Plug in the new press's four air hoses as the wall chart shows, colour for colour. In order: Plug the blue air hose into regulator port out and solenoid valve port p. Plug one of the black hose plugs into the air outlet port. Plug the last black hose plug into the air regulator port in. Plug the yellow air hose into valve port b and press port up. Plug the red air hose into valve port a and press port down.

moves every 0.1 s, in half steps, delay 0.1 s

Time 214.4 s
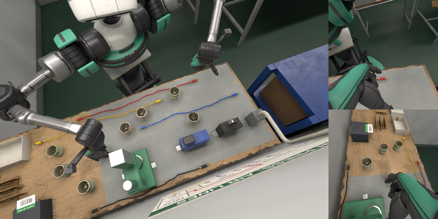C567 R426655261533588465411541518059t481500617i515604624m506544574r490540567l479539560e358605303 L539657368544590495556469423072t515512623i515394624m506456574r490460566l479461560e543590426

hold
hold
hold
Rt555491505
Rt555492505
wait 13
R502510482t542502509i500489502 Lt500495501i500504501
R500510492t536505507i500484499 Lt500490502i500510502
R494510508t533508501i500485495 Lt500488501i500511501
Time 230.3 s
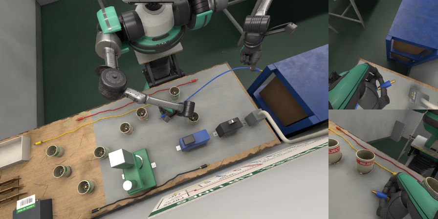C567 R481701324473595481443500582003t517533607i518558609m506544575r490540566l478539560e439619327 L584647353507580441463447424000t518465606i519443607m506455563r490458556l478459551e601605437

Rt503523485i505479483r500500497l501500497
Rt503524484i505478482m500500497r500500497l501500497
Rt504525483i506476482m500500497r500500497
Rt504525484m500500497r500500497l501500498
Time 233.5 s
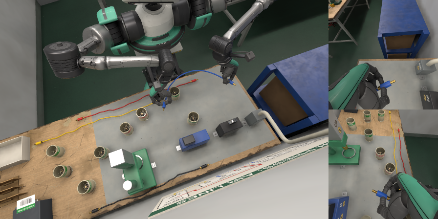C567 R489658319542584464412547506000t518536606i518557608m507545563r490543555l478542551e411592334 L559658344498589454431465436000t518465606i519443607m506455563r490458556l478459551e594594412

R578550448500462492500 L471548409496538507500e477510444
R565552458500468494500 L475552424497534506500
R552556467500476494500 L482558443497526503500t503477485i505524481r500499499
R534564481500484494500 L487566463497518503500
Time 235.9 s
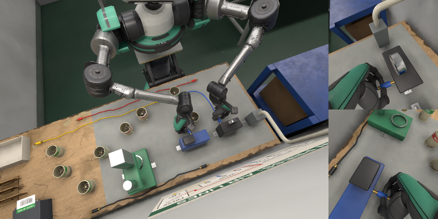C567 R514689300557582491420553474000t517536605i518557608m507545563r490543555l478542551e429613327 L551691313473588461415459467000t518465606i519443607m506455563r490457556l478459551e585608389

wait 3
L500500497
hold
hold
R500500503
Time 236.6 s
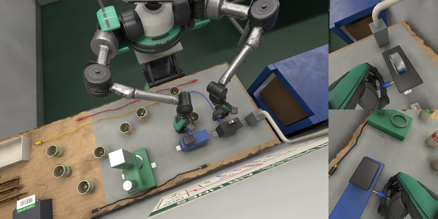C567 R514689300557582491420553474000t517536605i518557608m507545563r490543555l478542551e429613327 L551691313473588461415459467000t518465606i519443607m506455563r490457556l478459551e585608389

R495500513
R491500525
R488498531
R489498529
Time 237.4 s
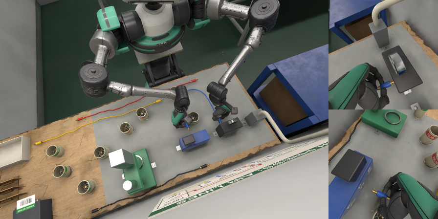C567 R512689307557582491420553473000t517536606i519557608m507545563r490543555l478542551e426611327 L551691313473588461415459467000t517465606i519443607m506455563r490457556l478459551e585608389

hold
R504500493
R506502486
R508502482
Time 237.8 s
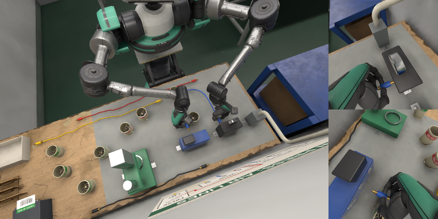C567 R512689306557582491419553474000t517536606i519557608m507545563r490543555l478542551e427611327 L551691313473588461415459467000t518465606i519443607m506455563r490457556l478459551e585608389

R509502480503500500500
R508502479t504523485i506475479
R506500480500502500500
R505500485
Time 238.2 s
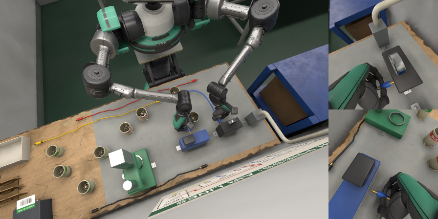C567 R514690302557582492419553474000t517536606i519557608m507545563r490543555l478542551e429613327 L551691313473588461415459467000t518465606i519443607m506455563r490457556l478459551e585608389

R505500490
R505500490
R505498487
hold
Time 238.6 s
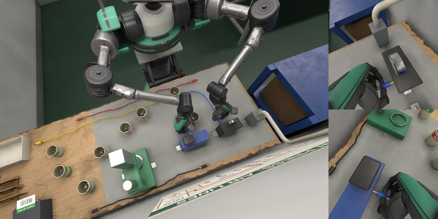C567 R515690299557582492419553475000t517536606i519557608m507545563r490543555l478542551e430613327 L551691313473588461415459467000t518465606i519443607m506455563r490457556l478459551e585608389

hold
hold
R503500489 L503500492
R506500483501500499500 L506500486501500499500
R508498479505502490500 L505498482506498489500e477490478
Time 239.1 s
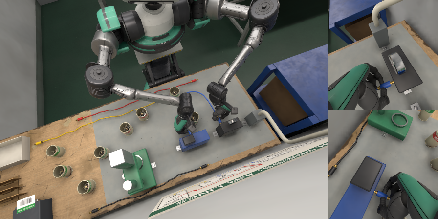C567 R515690299556582492419553475000t517536605i519557608m507545563r490543555l478542551e430614327 L551691313473588461415459467000t517465606i519443607m506455563r490457556l478459551e585608389

R508498476509504480500 L505498479510496479500
R506498478511504473500 L505498479511496473500
R508498473508502479500 L506500478505498482500
R511500473491500525500 L509502478491500528500
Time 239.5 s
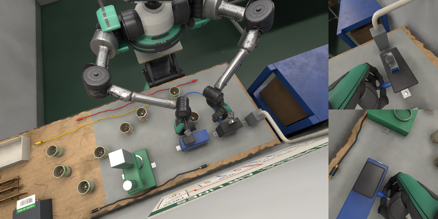C567 R516690298565576495425563480000t516536605i518557608m507545563r490543555l478542551e426616326 L552691311485593466411472463000t516464605i519443607m506455563r490457556l478459551e578607383

R513500473475498570500t506524483i506475481e635468518 L512504478475500570500t505476484
R518498478477500560500 L513500479477500560500
R513498479492500518500 L510500482492502518500
R503502480514500459500t506522485 L502498482515502461500e453478451
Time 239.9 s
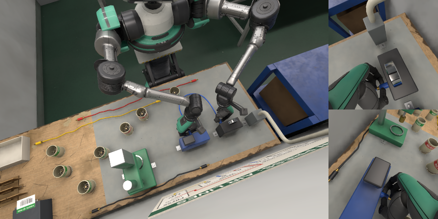C567 R516690296540591487410536475000t515537604i518558608m507545563r490543555l478542551e442613329 L552691310459580456425443467000t515464605i519443607m506455563r490457556l478459551e588611392

R502502479526500423500 L502500479528500424500e401468404
R503500477521500438500 L503498477520500440500e414478424
R506500478506500480500 L506498480505500482500
R512500481485498539500 L512502483485502539500
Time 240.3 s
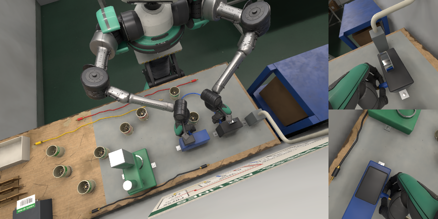C567 R516690296569572497429568481000t514537605i518558607m507545563r490543555l478542551e425617326 L552691310490594467410477462000t515463605i518442608m506455563r490457556l478459551e576607380

R513500479472498576500 L513502482472502576500
R513500479477500560500 L513500482479500562500
R510500479490500521500 L510498482492500521500
R503500477505498482500 L505498479506502483500
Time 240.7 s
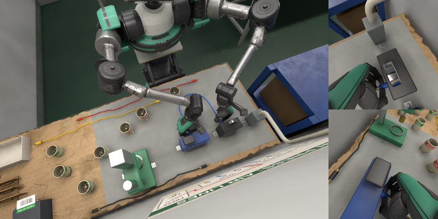C567 R516690296540591487410536475000t514537604i518559608m507545563r490543555l478542551e443613329 L552691310459580456425443467000t514464605i519442608m506455563r490457556l478459551e588611392

R503500477511500462500 L505500479511500462500
R503500480497508465500 L505500482495494466500
R505502485479516478500 L505500485479488478500
R506502489471518486500 L506500489471486486500e497488500
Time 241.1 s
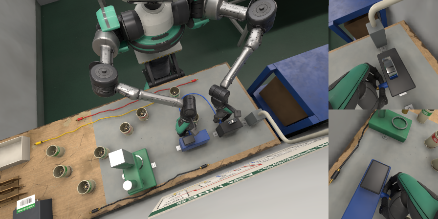C567 R516690295556582487418552477000t514537605i518558608m507545563r490543555l478542551e434614327 L552691309475587457416458464000t514463605i518442608m506455563r490457556l478459551e583609387

R505502490473516489500e501484501 L506500492473488489500e497490503
R505500490485510493500 L505500490483492494500e499492501
hold
Lt507476483i506526480
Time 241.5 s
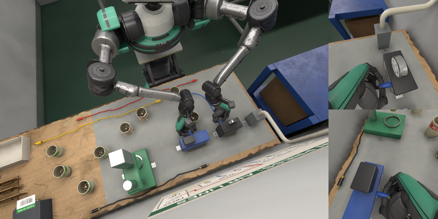C567 R516690295559574467419554477000t514537605i518558608m507545563r490543555l478542551e433611327 L552691309485580441416458464000t514464605i518442608m506455563r490457556l478459551e583607387

R505498487499500499500
Rt505518490i504479487
R503500489t502506497i502492497 L505500490t505482491i504519487m500500502r500501502l500500501
R503500492t500499500i499500500 L504500493t504496498i501504496m500501507r500501504l500501503
R503500494t500499500i499501500 L503500494t503508501i499492499m500500508r500502508l500501505
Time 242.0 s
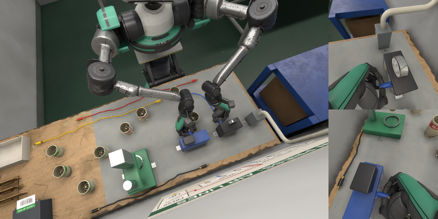C567 R516690295559574467419554477000t514536605i519558608m507545563r490543555l478542551e433611327 L552691309485579441417458464000t515464605i518442608m506455563r490458556l478459551e583607387

R503502497t500498500i499501500 L503500497t502510502i499491499m500500506r500501505l500501504
R501500499t500497500i500501500 L503496500t502511503i499491500m500500502
R497496503t501494502i500505499m500500502r500499501l500499501 L503488509t500504501i499496501m500500502r500500502l500500502
R489484505t502491502i499508499m500499506r500499502l500500503 L506472521t500500499i500500501m500501503
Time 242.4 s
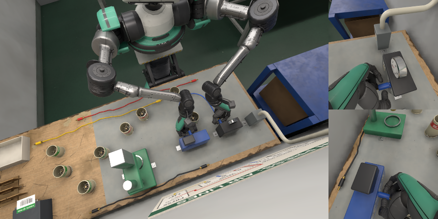C567 R517690294559573466419555477004t514534605i518561608m507545563r490543555l478542551e433611327 L553691308485579441416458464014t517473607i517433607m507456571r490459563l478460556e583607388

R480474511t502494501i499506500m500500506r500498506l500499504 L509458536500496500500i500501500r500500502l501500502
R468464522500500503500t502498500i499502500m500500506r500499504l501498506 L506446555503490500500r500500502
R457456533500498506500m500500505r500499506 L504442571504486502500
R445450544501496507500i500499500m500499504r500499505l501500502 L513442578506480503500l500501501
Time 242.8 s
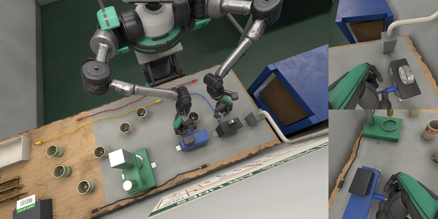C567 R513685297559574466419554477015t516526606i517568608m507544570r490541561l478540556e428608327 L554683316487580441418458462014t517473606i517433608m507457574r490459565l478460558e587603394

R436452549503496509500t501500500r500499503l500500502 L526444580507476504500
R428456538503496511500m500500501r500500502 L545448576507472504500
R420460520503496511500m500500501 L557450572507468504500e530494576
R412466503504494513500r500500501l501499501 L566452570508466506500e526498577
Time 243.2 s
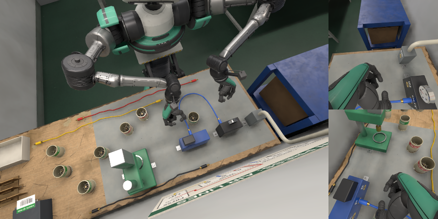C567 R499675306555577468417549475013t517527606i517567608m507543573r490540565l478540559e416601330 L560671332495581442426458447013t517473606i517433607m507457574r490459566l478461559e594599408

R405468490504494516500 L566452570510468505500
R403468485502494517500 L566454570510468505500
R404468486504494516500e424494536 L563456564508470506500
R406470485504494516500 L548466548507476504500
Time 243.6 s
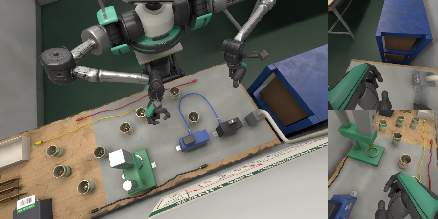C567 R480668305548583472413541472013t517527606i517567608m507543574r490540566l479539560e399599336 L574661347504585447443458429013t517473606i517433607m507457574r490459566l478461559e599601424

R406470485504494516500 L533478532504484502500
R407472483504496516500 L515490516503490500500
R414474485502496514500 L504496504
R434478488500496511500
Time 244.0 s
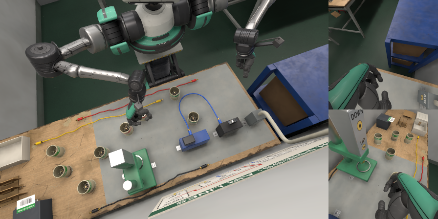C567 R459662303540588477411533470013t517527606i517567608m507543574r490540566l479539560e383600344 L582656355509586450453459422013t517473606i517433607m507457574r490459566l478461559e601604432

R458486493500498508500
R480494497
hold
hold
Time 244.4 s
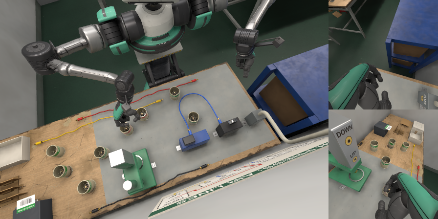C567 R449659301536591478409528468013t517527606i517567608m507543574r490540566l479539560e376603349 L582656355509586450453460421013t517473606i517433607m507457574r490459566l478461559e601604432

hold
hold
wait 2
L500498503
hold
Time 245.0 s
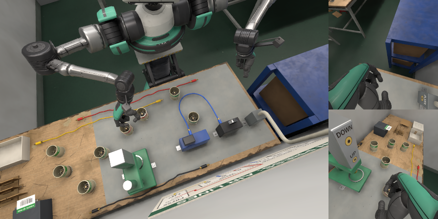C567 R449659301535591478409528468013t517527606i517567608m507543574r490540566l479539560e376603349 L582656355509586450453460421013t517473606i517433607m507457574r490459566l478461559e601604432

hold
hold
B499503503
B495511510
B490522520
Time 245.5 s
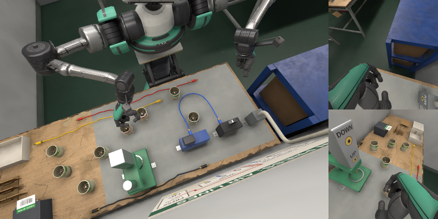C567 R449659301536591478409528468013t517527606i517567608m507543574r490540566l479539560e377603349 L582656355509586451454460421013t517473606i517433607m507457574r490459566l478461559e601604433

B486532528
B484537533
B483537533
B486532529
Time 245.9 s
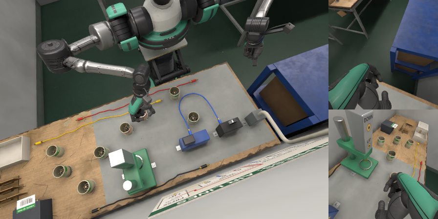C567 R469659309537591481412528461013t517527606i517567608m507543574r490540566l479539560e393603351 L597656373513586451460460418013t517473606i517433607m507457574r490459566l478461559e610604451

B490523521
B495511511
B500508508
B504518516
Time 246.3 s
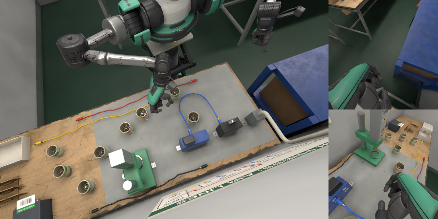C567 R486659317538591483415527456013t517527606i517567608m507543574r490540566l479539560e407603354 L609656390516586452465459416013t517473606i517433607m507457574r490459566l478461559e617604468

B506534529
B506547540
B506553545
B506553545
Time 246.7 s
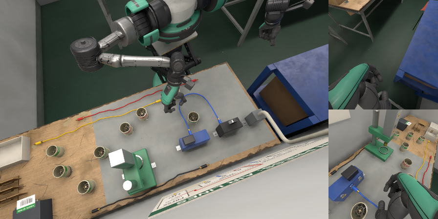C567 R506659320540591486419528449013t517527606i517567608m507543574r490540566l479539560e426603352 L624656401520586454471460413014t517473606i517433607m507457574r490459566l478461559e627604481

B506546540
B505534530
B503519517
hold
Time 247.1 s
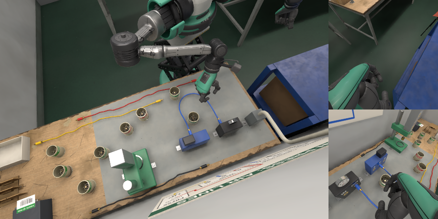C567 R541659331540591490425527440013t517527606i517567608m507543574r490540566l479539560e456603352 L649656426524586456482459410014t517473606i517433607m507457574r490459566l478461559e641604505

hold
hold
hold
hold
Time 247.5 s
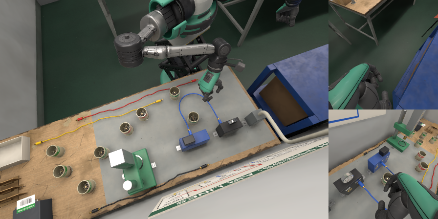C567 R542659331541591491425528440013t517527606i517567608m507543574r490540566l479539560e459603352 L649655427525586456483460410014t517473606i517433607m507457574r490459566l478461559e642604507

hold
hold
hold
hold
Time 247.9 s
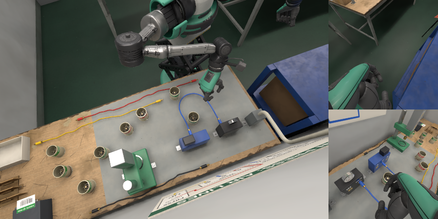C567 R543659332541591491425527439013t517527606i517567608m507543574r490540566l479539560e459603352 L650656428525586456483460410014t517473606i517433607m507457574r490459566l478461559e642604507

hold
R498498486
R492498469499500501500
R487498443497498503500
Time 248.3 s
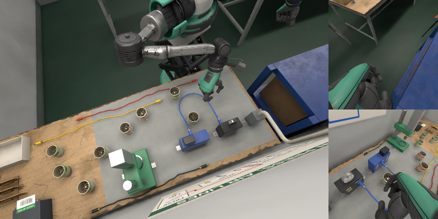C567 R543659330541591491425527439013t517527606i517567608m507543574r490540566l479539560e458603352 L650656428525586456483460410014t517473606i517433607m507457574r490459566l478461559e642604507

R482498420
R478496407497498503500
R479496402496498504500
R479494399496496504500
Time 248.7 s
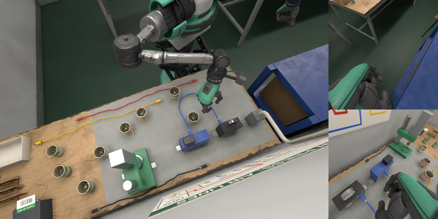C567 R539659315539592491426525438013t517527606i517567608m507543574r490540566l479539560e456606352 L650656427525586456483460410014t517473606i517433607m507457574r490459566l478461559e642604507

R479496399496496504500e509494497
R481502402494498503500
R487508405494498503500
R490520408497496503500
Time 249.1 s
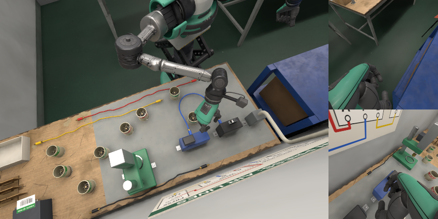C567 R535658294537592489427522436013t517527606i517567608m507543574r490540566l479539560e458605352 L650656427525586456483460410014t517473606i517433607m507457574r490459566l478461559e642604507

R495524411497494503500
R498530414496496501500e536518483
R498534419496496501500
R499546435496496501500
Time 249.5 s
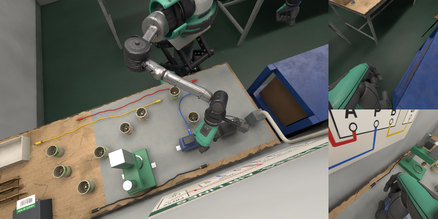C567 R533663275535593489428519433013t517527606i517567608m507543574r490540566l479539560e466607348 L650656427525586456483460410014t517473606i517433607m507457574r490459566l478461559e642604507

R501554452
R504564469
R505568479
R505570485
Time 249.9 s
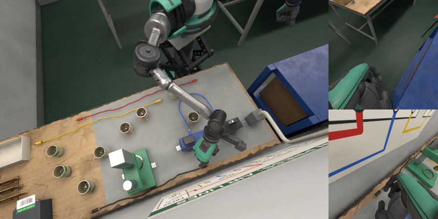C567 R532675264534593489429518431013t517527606i517567608m507543574r490540566l479539560e473612345 L650656427525586456483460410014t517473606i517433607m507457574r490459566l478461559e642604507

R503564486
R503548489
R502532493
hold
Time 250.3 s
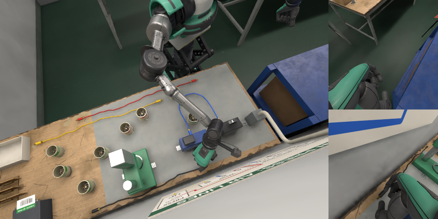C567 R533688260534593489429518431013t517527606i517567608m507543574r490540566l479539560e478617344 L650656427525586456483460410014t517473606i517433607m507457574r490459566l478461559e642604507

R500504500
R500498500
hold
R500500500
R502510493
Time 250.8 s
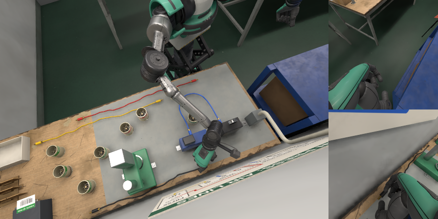C567 R533690260535593488429518431013t517527606i517567608m507543574r490540566l479539560e478618344 L650656427525586456483460410014t517473606i517433607m507457574r490459566l478461559e642604507

R502524487501498499500
R503534486
R505538487500498497500
R502534493
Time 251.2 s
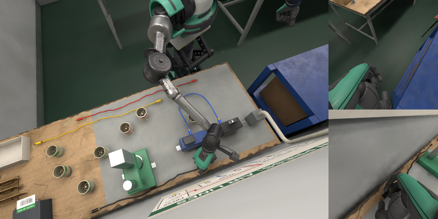C567 R534694258535593489430519431013t517527606i517567608m507543574r490540566l479539560e481621343 L650656427525586456483460410014t517473606i517433607m507457574r490459566l478461559e642604507

R500526500501496499500
R497512506507488499500
R493506513514480498500
R491506514518472496500
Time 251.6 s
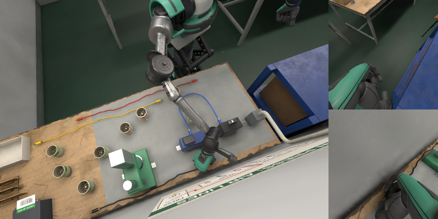C567 R534699257537593493433520428013t517527606i517567608m506543574r490540566l479539560e483623343 L650656428525586456483460410014t517473606i517433607m507457574r490459566l478461559e642604507

R490506515520466495500
R487506515516460496500m499501501
R488506514510456499500
R487504512506454500500m500501502
